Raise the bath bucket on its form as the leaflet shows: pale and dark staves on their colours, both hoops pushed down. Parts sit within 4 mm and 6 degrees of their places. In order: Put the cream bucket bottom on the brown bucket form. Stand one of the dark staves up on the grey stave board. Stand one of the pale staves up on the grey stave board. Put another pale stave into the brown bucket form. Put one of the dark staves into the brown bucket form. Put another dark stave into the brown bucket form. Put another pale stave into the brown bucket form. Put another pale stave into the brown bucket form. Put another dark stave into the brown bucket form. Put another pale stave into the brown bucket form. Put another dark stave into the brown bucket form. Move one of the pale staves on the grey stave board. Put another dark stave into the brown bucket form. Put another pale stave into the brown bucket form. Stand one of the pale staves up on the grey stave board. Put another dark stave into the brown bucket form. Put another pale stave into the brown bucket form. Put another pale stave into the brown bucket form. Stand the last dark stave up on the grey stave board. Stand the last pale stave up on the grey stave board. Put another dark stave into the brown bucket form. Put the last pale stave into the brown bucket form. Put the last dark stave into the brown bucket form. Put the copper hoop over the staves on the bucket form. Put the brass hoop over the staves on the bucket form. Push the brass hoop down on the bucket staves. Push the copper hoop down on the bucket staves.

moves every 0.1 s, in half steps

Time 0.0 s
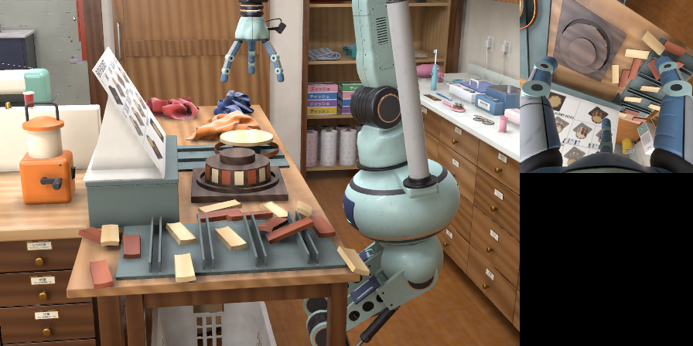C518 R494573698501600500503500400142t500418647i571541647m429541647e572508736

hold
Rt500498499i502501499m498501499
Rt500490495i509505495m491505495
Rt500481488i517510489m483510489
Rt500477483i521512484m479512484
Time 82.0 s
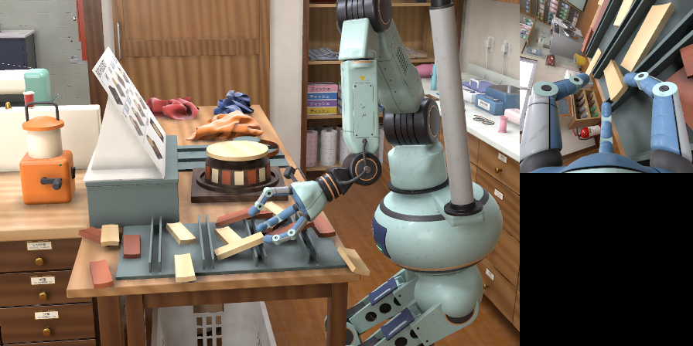C518 R501639598413545478544589511057t500464646i532519646m469518647e557528640

R498508500
R498508500
R498508502
R500508502
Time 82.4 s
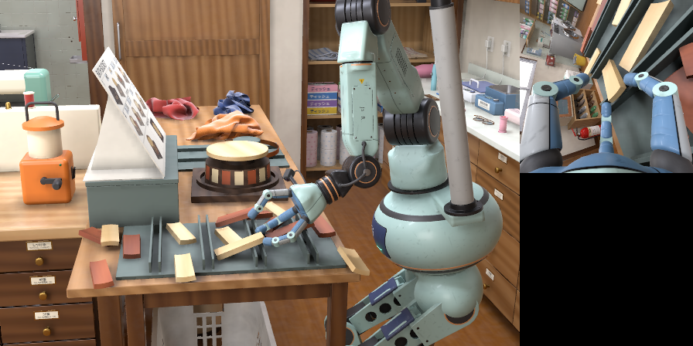C518 R500641599413545478544589511057t500464646i532519646m469518647e556529639

R500508500
R500506500
R500506500
R500506500
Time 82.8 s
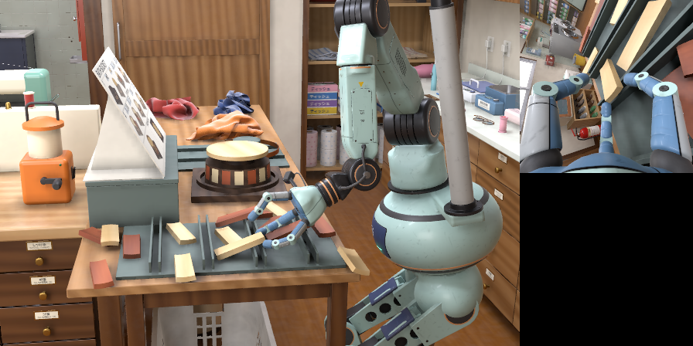C518 R500642599413545478544589511057t500464646i532519646m469518647e555530638

R500506500
R500506500
R500500500
hold
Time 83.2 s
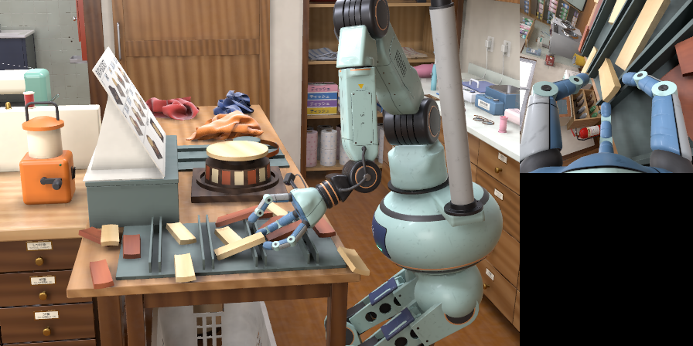C518 R500643599413545478544589511056t500464646i531517646m469518647e555531637

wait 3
Ri500501501
hold
Ri500502501
Rt500501500i498501500m501499500
Rt500511500i495498500m509495500
hold
Rt500505500i495497500m505497500
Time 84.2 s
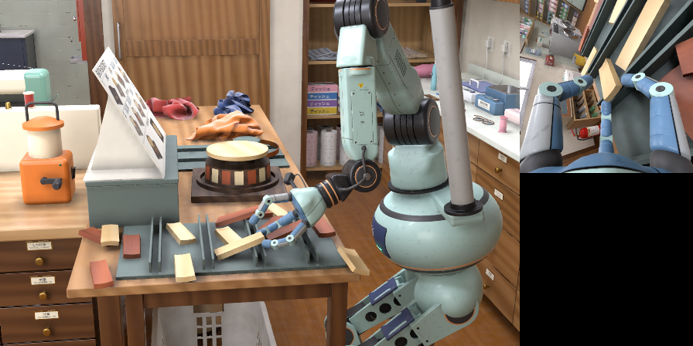C518 R500643599413545478544589511044t500472647i528516647m475515647e555531637

Rt500503500i495497500m504498500
Ri496498499m504498499
Rt500506498i493496497m508496497
Rt500508497i488494495m513494495
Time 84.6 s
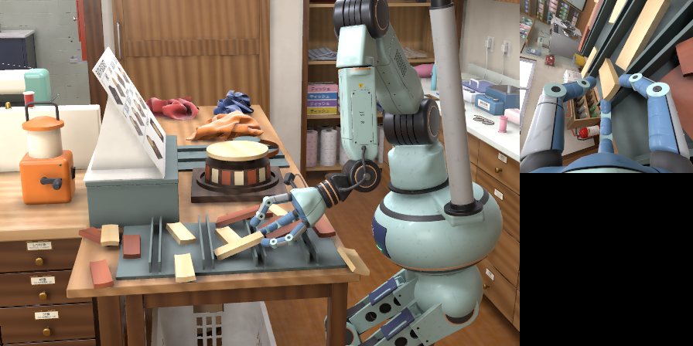C518 R500643599413545478544589511038t500475646i526514647m476512647e555531637

Rt500508497i487494495m513494494
R500502500m513495495
R500504500t500501499i488497496m512497495
Rt500492503i496502501m501504501
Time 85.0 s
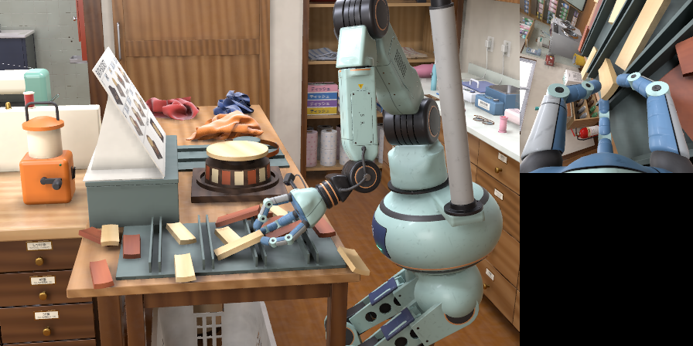C518 R500643599413545478544589511030t500483643i525511646m477509646e555531637

Ri495502501
Ri494503501m502505502
Ri493501499m504504500
hold
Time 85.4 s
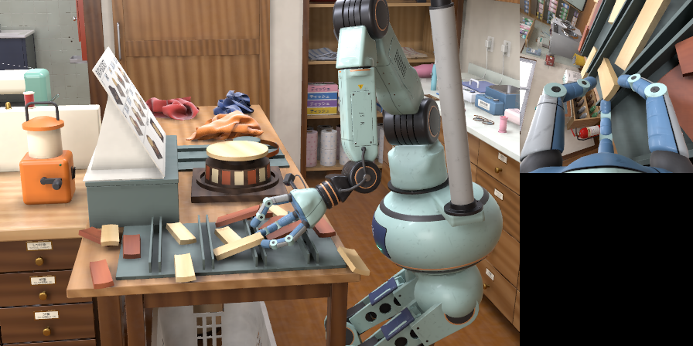C518 R500643599413545478544589511039t500475646i524514648m474514648e555531637

Ri493500498m506501498
Ri493499498m507500498
Rt500501500m506500498
Rt500502499i493496497m507497497
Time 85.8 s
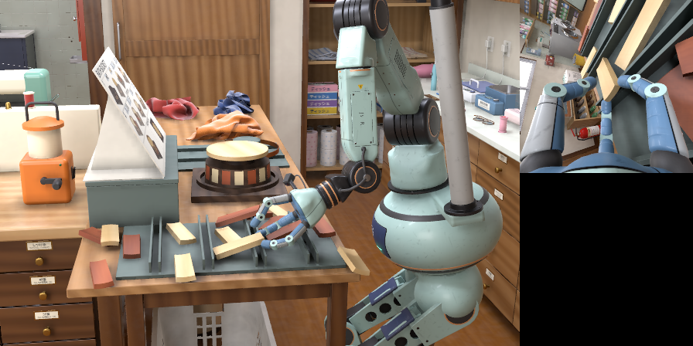C518 R500643599413545478544589511038t500476646i524513648m475514647e555531637

Rt500505498i489494496m511494496
Rt500508497i485492494m515492494
Rt500508498i484493494m516493494
Rt500505498
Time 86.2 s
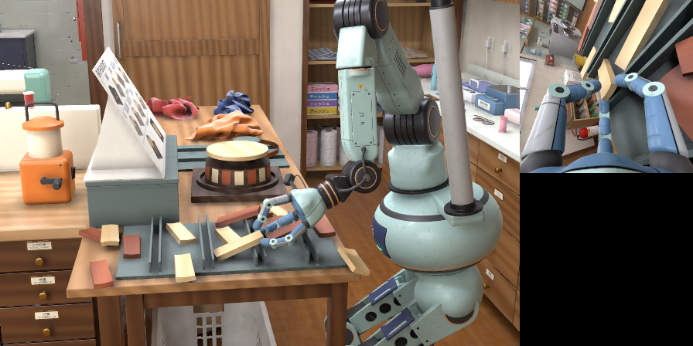C518 R500643599413545478544589511029t500484643i523508647m475510646e555531637

Rt500501499i485497494
Rt500492503i497503500m505502500
Ri497504500
Rt500494503m506502500
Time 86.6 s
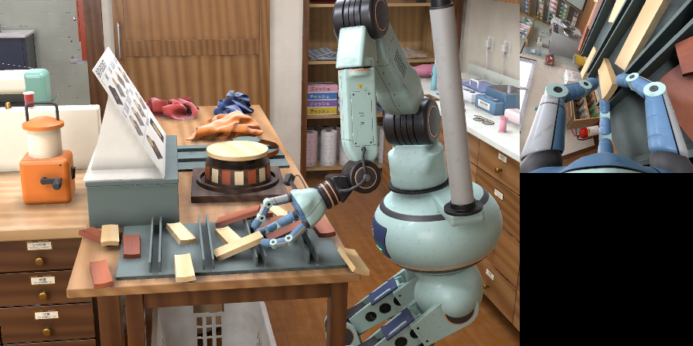C518 R500643599413545478544589511035t500477646i525511647m475512648e555531637

Ri494504499m508502499
Ri493503499
Ri492502498m509500498
Ri491500498m510499497
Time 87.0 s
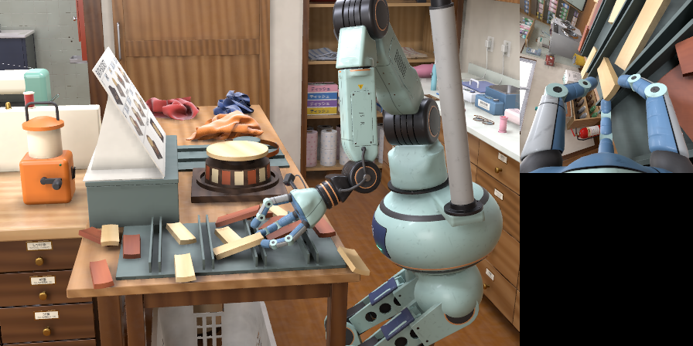C518 R500643599413545478544589511037t500476647i525514648m476513648e555531637

Rt500495500i495502497m506502497
Rt500491500i499504497m502504497
Ri499504497m501505497
Ri499504498
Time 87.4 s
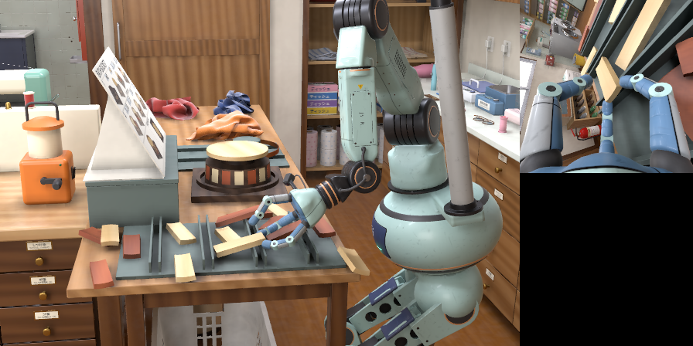C518 R500643599413545478544589511046t500468647i526516645m475517646e555531637

Rt500499500i500503499m501502499
Ri500503500m500501500
hold
Ri501503501m499500500
Rm499500501
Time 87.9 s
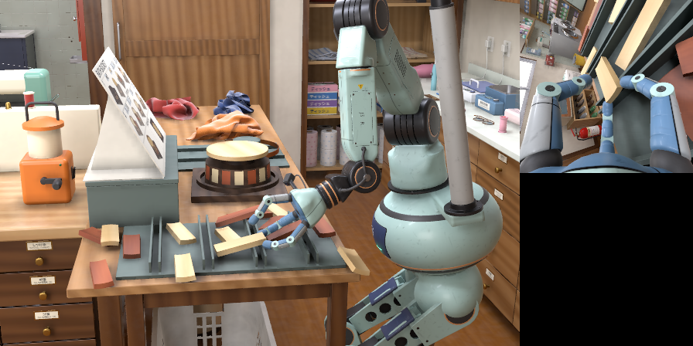C518 R500643599413545478544589511047t500468647i526516645m474518645e555531637

R500496500i501503502
R500490500i502503502m499499501
R500476500
R500464500i501499500m499499500
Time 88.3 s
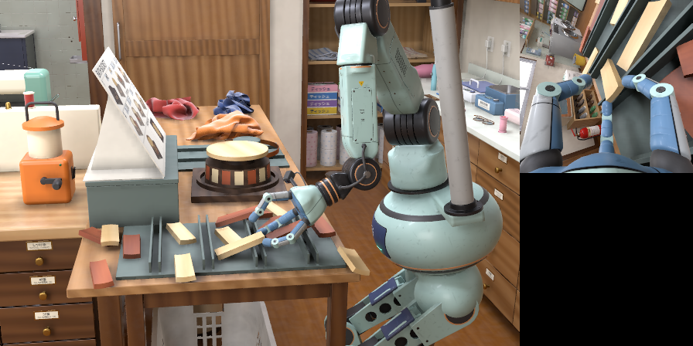C518 R500640599413545478544589511049t500468647i528519647m473517646e556529639

R500458500i500497500
R500458500
R500466500
R500478500
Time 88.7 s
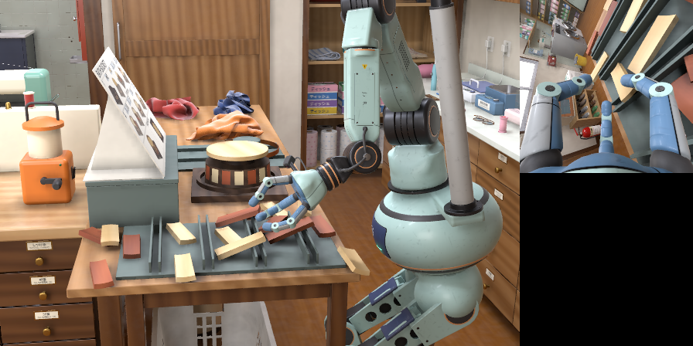C518 R500632599413545478544589511049t500468647i528516647m472516646e560523646

R498490498
hold
R500500500
hold
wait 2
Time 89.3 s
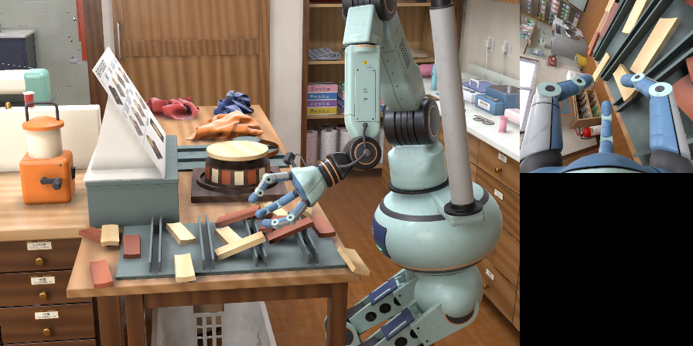C518 R500631599413545478544589511048t500468647i528516647m472516646e560523647

R493500495501518494500t500489500i510505500m490505500
R488502490502536489500t500477500i520511500m480511500
R482504483501552484500t500468500i529516500m472516500
R477504478498564480500t500464500i532519500m468519500
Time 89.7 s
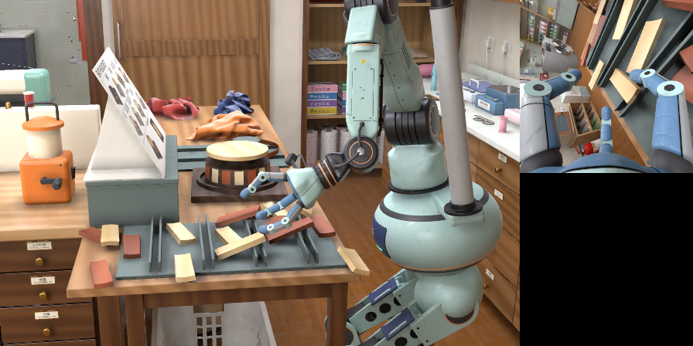C518 R498631597414551499551586500090t500446647i545526648m455526647e561525642

R475504476496568478500t500476500i524514499m476514499
R475506478495570476500
R474506481491572477500t500495499
R474506481488572480500
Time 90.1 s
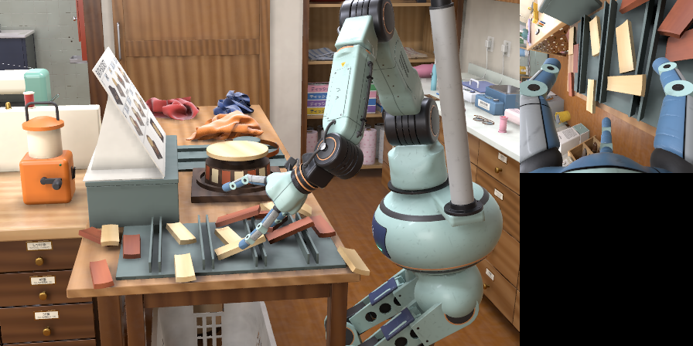C518 R493633594434565538556576468142t500422647i569539647m432540646e557534631

R474506481486572482500
R472506481484572483500t500501500
R470506481481572485500t500501500
R470506481480572490500
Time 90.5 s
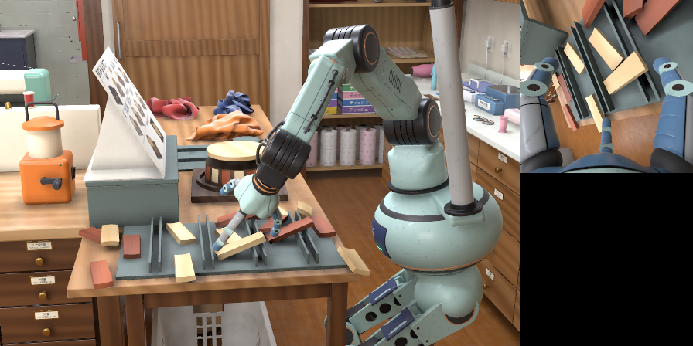C518 R488634590470577556537564433142t500421647i569540647m431540646e547550623

R471504485478572494500
R473504489477572496500
R476506490477572498500
R478506490478572502500
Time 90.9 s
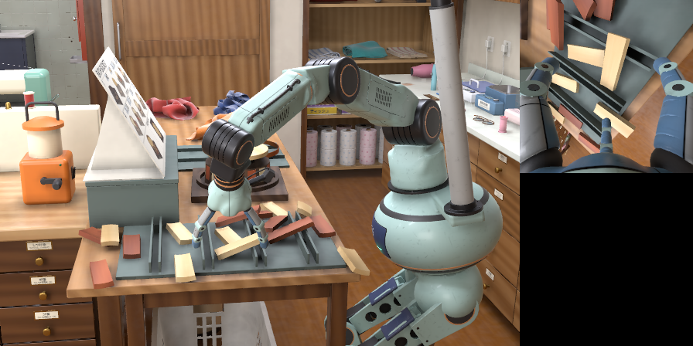C518 R483636587503586550496550414142t500421647i569540647m431540646e536566621

R478506490477572507500
R478504490477572509500
R475506489480570510500
R473506485480568512500
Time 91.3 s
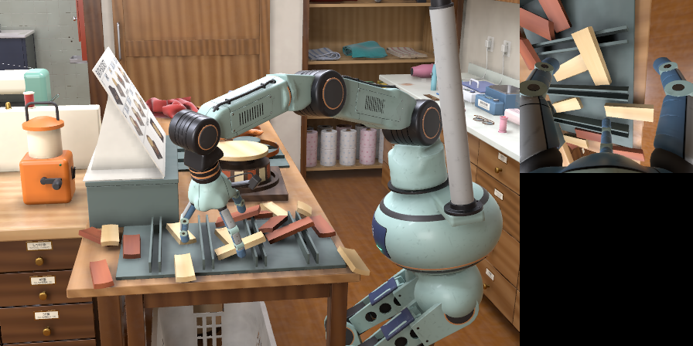C518 R478638583520594527442533426142t500421647i569540647m431540646e529571626

R472506483482570514500
R472504483485570517500
R472506481487570519500
R474506481488568521500
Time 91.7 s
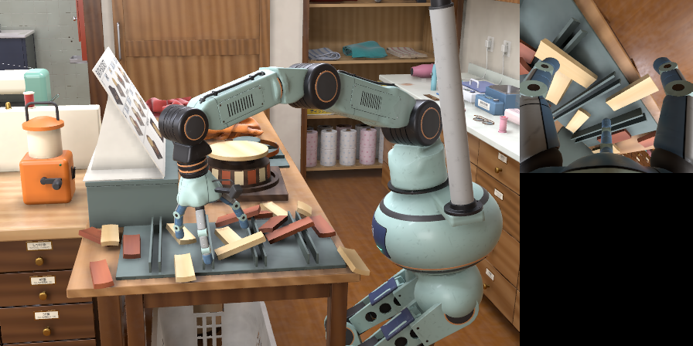C518 R473639579517598509412520458142t500421646i569540647m431540646e528567630

R479508486493550516500
R486506492496532511500
R493508495497516505500
R498506498
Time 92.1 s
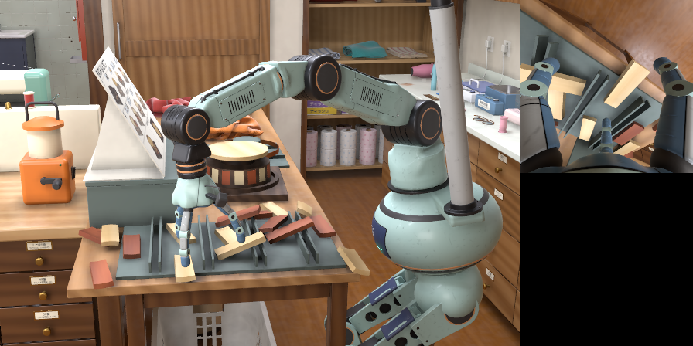C518 R470641577511599502402511483142t500421646i569540647m431540646e528564632

hold
hold
hold
R500502500
R498506500
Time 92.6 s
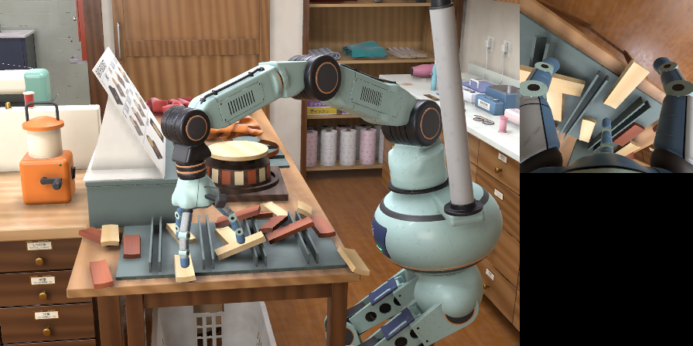C518 R470641577511599502402511483142t500421646i569540647m431540646e528564632

R496510503
R496512503
R496512503
R496510501
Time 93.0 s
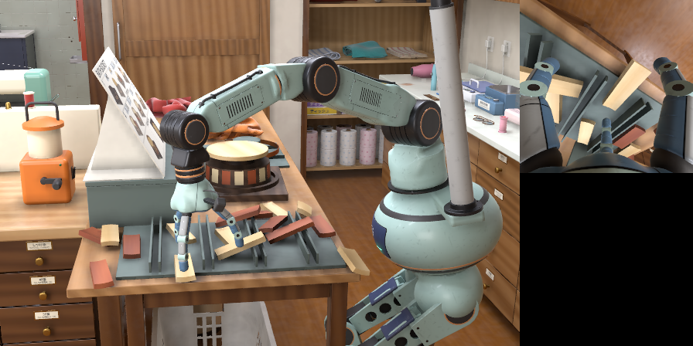C518 R469643577511599502402511483142t500421646i569540647m431540646e527565632

R498510500
R498512500
R498512500
R498512500
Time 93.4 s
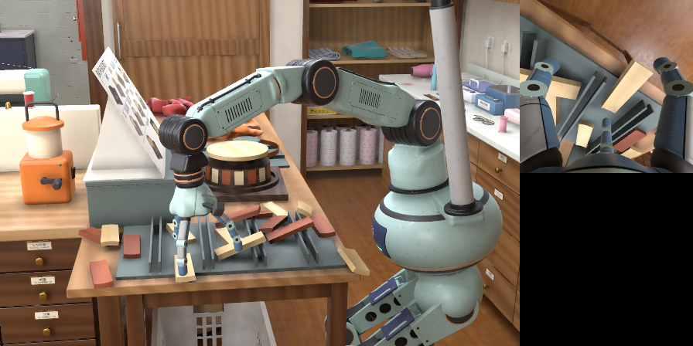C518 R468646578511599502402511483142t500421646i569540647m431540646e527566632

R498510500
R498510500
R500510500
R500510500
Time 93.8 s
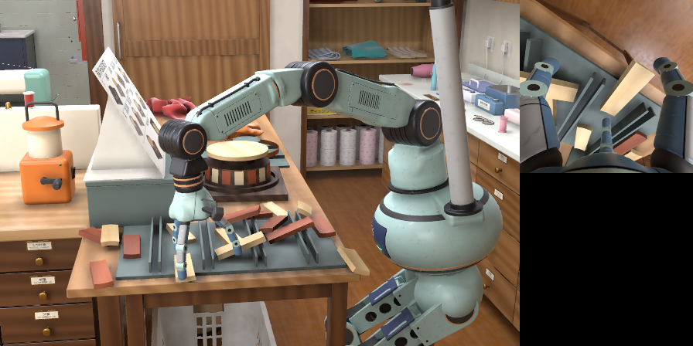C518 R468648578511599502402511483142t500421646i569540647m431540646e526567632

R500510500
R500508500
R500508500
R500506500
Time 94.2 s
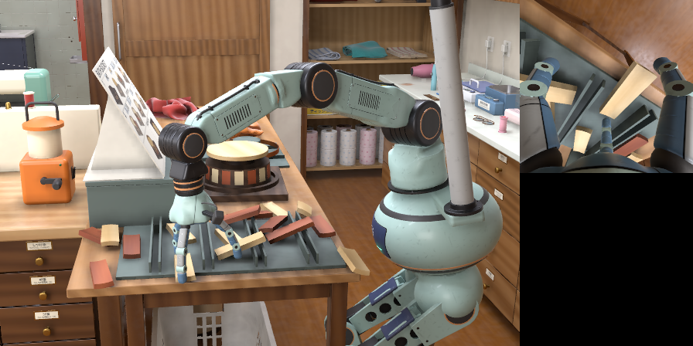C518 R468650578511599502402511483142t500421646i569540647m431540646e526568631

R500506500
R500506500
R500506500
R500506500
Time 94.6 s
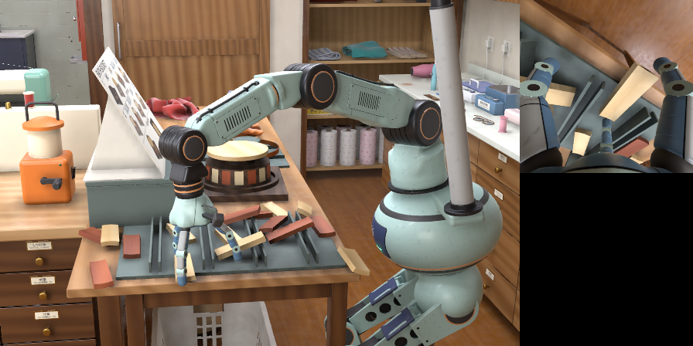C518 R468651578511599502402511483142t500421646i569540647m431540646e526568631

R500506500
R500500500
Rm500500501
hold
